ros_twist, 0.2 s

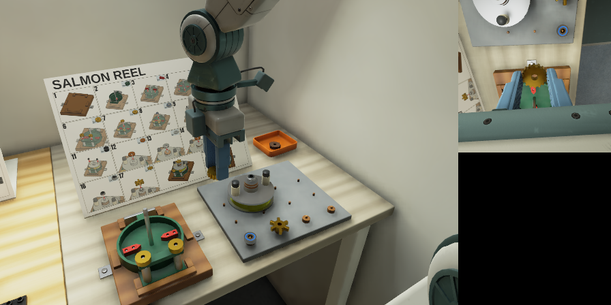R 472 48 944, 0 0 -100, -100 1 0, 32. Base. Camera 53 256 1268, 74 -41 -53, -49 -87 -1

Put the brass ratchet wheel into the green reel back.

twist: {linear: {x: 0.020, y: 0.209, z: 0.048}, angular: {x: 0.00, y: 0.00, z: 0.00}}
gripper: {position: 0.022}
cmd_vel: {linear: {x: 0.000, y: 0.000}, angular: {z: 0.00}}
